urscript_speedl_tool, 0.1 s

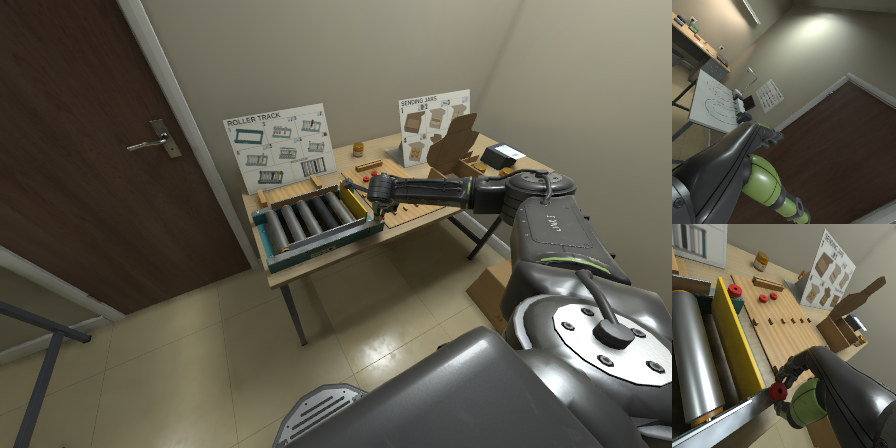R 148 549 547, 0 100 1, 45 0 89, 20, tips 10 29 124, 24 64 125, 6 64 124, -10 43 56, -22 41 51. L -464 4 96, -30 -3 95, 95 2 30, 96, tips 15 12 123, 21 -106 124, 4 -106 125, -13 -107 122, -28 -104 102. Base. Head -26 47. Camera 626, 0 73 68, 100 0 0

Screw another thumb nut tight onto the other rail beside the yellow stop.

speedl(in_tool([-0.006, -0.001, -0.001, 0.00, 0.00, 0.15]), a=5) # right
rq_move(245) # right
set_thumb([0.000, 0.000, 0.000]) # right
set_index([0.000, 0.000, 0.000]) # right
set_middle([0.000, 0.000, 0.000]) # right
set_ring([0.000, 0.000, 0.000]) # right
set_little([0.000, 0.000, 0.000]) # right
speedl(in_tool([0.000, 0.000, 0.000, 0.00, 0.00, 0.00]), a=5) # left
rq_move(0) # left
set_thumb([0.000, 0.000, 0.000]) # left
set_index([0.000, 0.000, 0.000]) # left
set_middle([0.000, 0.000, 0.000]) # left
set_ring([0.000, 0.000, 0.000]) # left
set_little([0.000, 0.000, 0.000]) # left
set_base([0.000, 0.000, 0.00])
set_head([0.00, 0.00])
